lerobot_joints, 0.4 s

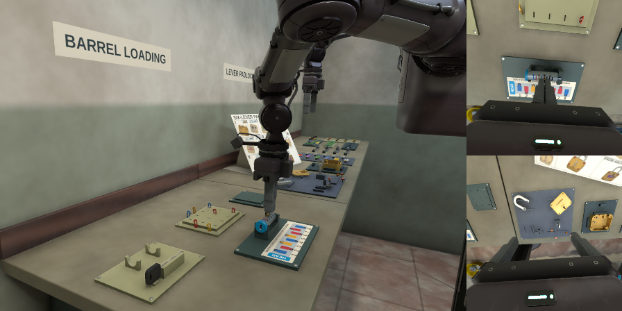R joints -18 132 24 117 -70 34 139, 418 -316 286, 0 0 -100, 0 -100 0, 110. L joints 96 53 -114 119 -72 -6 153, 389 211 77, 0 0 -100, -2 -100 0, 1. Torso joints 788. Base. Camera 185 856 325, 42 -89 -19, -90 -43 3
{"right_j1.pos": -18.1, "right_j2.pos": 131.6, "right_j3.pos": 24.2, "right_j4.pos": 117.2, "right_j5.pos": -69.9, "right_j6.pos": 34.4, "right_j7.pos": 139.1, "right_grip.pos": 100, "left_j1.pos": 96.4, "left_j2.pos": 53.4, "left_j3.pos": -113.7, "left_j4.pos": 119.4, "left_j5.pos": -71.5, "left_j6.pos": -5.9, "left_j7.pos": 153.4, "left_grip.pos": 1, "t1.pos": 787.5, "forward.pos": 0.0, "left.pos": 0.0, "turn_left.pos": 0.0}

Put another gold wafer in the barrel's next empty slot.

{"right_j1.pos": -18.1, "right_j2.pos": 131.6, "right_j3.pos": 24.2, "right_j4.pos": 117.2, "right_j5.pos": -69.9, "right_j6.pos": 34.4, "right_j7.pos": 139.1, "right_grip.pos": 100, "left_j1.pos": 95.7, "left_j2.pos": 53.0, "left_j3.pos": -113.9, "left_j4.pos": 118.8, "left_j5.pos": -70.9, "left_j6.pos": -6.2, "left_j7.pos": 153.0, "left_grip.pos": 0, "t1.pos": 787.5, "forward.pos": 0.0, "left.pos": -0.1, "turn_left.pos": 0.0}
